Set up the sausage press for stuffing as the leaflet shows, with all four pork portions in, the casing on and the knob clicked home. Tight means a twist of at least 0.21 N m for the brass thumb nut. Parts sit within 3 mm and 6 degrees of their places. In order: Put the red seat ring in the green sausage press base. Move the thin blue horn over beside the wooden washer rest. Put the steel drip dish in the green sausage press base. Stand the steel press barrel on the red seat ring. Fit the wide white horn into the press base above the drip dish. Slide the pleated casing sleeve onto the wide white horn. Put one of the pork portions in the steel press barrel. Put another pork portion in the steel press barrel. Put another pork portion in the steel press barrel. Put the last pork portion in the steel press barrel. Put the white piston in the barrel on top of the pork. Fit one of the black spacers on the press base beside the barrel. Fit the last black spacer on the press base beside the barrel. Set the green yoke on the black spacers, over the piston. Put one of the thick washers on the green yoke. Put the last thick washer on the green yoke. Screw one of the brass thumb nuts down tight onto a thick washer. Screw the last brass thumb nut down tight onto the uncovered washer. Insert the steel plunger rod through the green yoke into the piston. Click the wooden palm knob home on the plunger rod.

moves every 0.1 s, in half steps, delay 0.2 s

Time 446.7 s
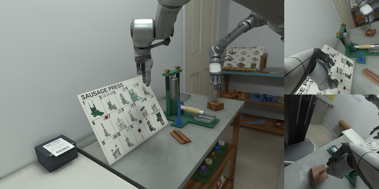C517 R609580516500600500463500407005t516538635i526558636m507560636r489543572e686480552 L502544436501600499508499400045t514480634i526418636m506419635r490457571e526469330

Rt502518493i498492496m500494496
R502496499t502516494i498495497r500500497
R502482499t501511496i499497498r500500497
R502466499t501510497r500500497
R502454499t500510497r500500497
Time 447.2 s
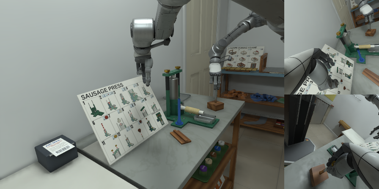C517 R609580516500600500463500407001t517541634i525555635m507561635r489543568e686480552 L502544436501600499508499400045t514480634i526418636m506419635r490457571e526469330

R500446497t501511496r500501497e508474494
R498442497t501513495i499496498m499492496r500501497
R490442497t501515495i498495498m499491496r500501497
R477440493t501515495i498494498m499490495r500501497
R461434490t501515495
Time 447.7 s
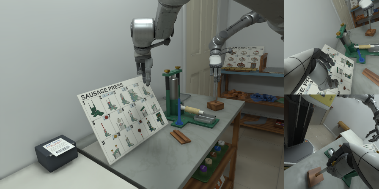C517 R608566516500600500463500407001t517541634i526555635m507561635r489544564e690474550 L502544436501600499508499400045t514480634i526418636m506419635r490457571e526468330

R446428486t501514495r500501498e455470492
R436424484t501514495r500502499
R432422482t501514495
R434422483t501514495
R435422485t501514495e441472486
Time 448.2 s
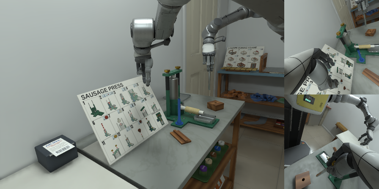C517 R595548513500600500463500407001t517541634i525555635m507561635r489546560e683467548 L502545436501600499508499400045t514480634i526418636m506419635r490457571e526469330

R435422485t500514495e438472482
R434422483t500514495e438474480
R434422483501500502500t500514495e437478478
R435422485t500514495i499495498e436480476
R435424485t500514495e433480473
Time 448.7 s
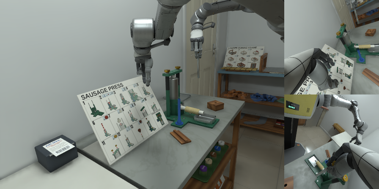C517 R576527509500600500463500407001t517541634i525555635m507561635r489547560e668460544 L502545436501600499508499400045t514480634i526418636m506419635r490457571e526469330

R431426483t500514495e427494475
R428432483t500514495e423506476
R422454482t500514495m499490495
R420474482t500514495
R428492483t500514495
